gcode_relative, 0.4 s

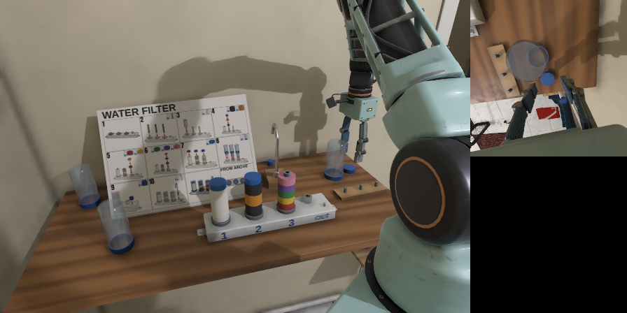R 375 -478 930, 0 0 -100, 91 -41 0, 60. Base. Camera 0 335 1367, 67 -58 -47, -68 -74 -5

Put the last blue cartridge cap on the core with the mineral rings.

G91 G1 X-0.3 Y0.4 Z-4.6
